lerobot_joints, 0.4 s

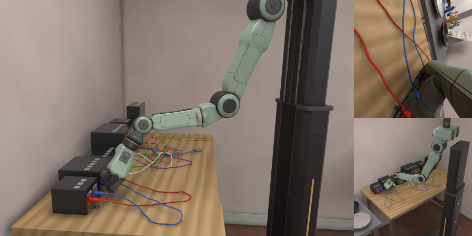R joints -4 17 68 16 -50 -94, 694 59 34, 49 -38 -78, 26 92 -29, 7, tips 22 37 129, 24 75 130, 8 51 85, -14 48 76. Torso joints 796. Base. Camera 646 1164 525, -18 -96 -20, -98 18 1
{"j1.pos": -3.8, "j2.pos": 16.5, "j3.pos": 67.7, "j4.pos": 16.1, "j5.pos": -50.3, "j6.pos": -93.9, "grip.pos": 6, "thumb_x.pos": 22.4, "thumb_y.pos": 37.4, "thumb_z.pos": 129.1, "index_x.pos": 23.7, "index_y.pos": 74.9, "index_z.pos": 129.9, "middle_x.pos": 8.4, "middle_y.pos": 51.3, "middle_z.pos": 85.1, "ring_x.pos": -13.6, "ring_y.pos": 48.1, "ring_z.pos": 76.4, "t1.pos": 796.0, "forward.pos": 0.0, "left.pos": 0.0, "turn_left.pos": 0.0}

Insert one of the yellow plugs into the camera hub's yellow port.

{"j1.pos": -3.8, "j2.pos": 16.3, "j3.pos": 68.1, "j4.pos": 16.0, "j5.pos": -50.6, "j6.pos": -93.7, "grip.pos": 10, "thumb_x.pos": 22.5, "thumb_y.pos": 34.6, "thumb_z.pos": 128.7, "index_x.pos": 23.7, "index_y.pos": 77.9, "index_z.pos": 130.9, "middle_x.pos": 7.4, "middle_y.pos": 52.3, "middle_z.pos": 90.1, "ring_x.pos": -13.6, "ring_y.pos": 48.8, "ring_z.pos": 79.5, "t1.pos": 796.0, "forward.pos": 0.0, "left.pos": 0.0, "turn_left.pos": 0.0}
